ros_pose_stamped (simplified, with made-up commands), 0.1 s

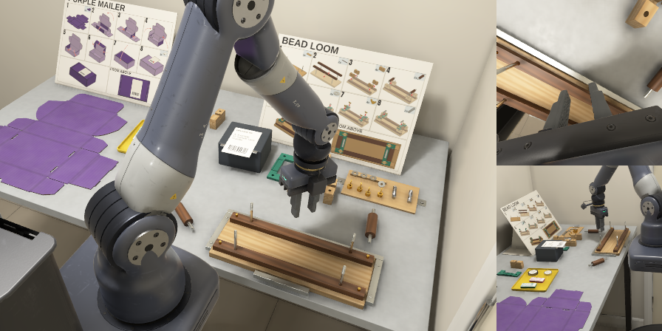R 384 -197 90, -1 0 -100, 74 -68 0, 31. Base. Camera -317 -341 789, 72 28 -64, 38 -92 2
pose: {position: {x: 0.3835, y: -0.1969, z: 0.0896}, orientation: {x: -0.916, y: -0.402, z: 0.006, w: 0.000}}
gripper: {position: 0.0311}
base: {forward: 0.0000, left: 0.0000, turn_left: 0.000}

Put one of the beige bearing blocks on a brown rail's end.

pose: {position: {x: 0.4415, y: -0.1716, z: 0.0894}, orientation: {x: -0.973, y: -0.231, z: 0.001, w: 0.000}}
base: {forward: 0.0000, left: 0.0001, turn_left: 0.000}
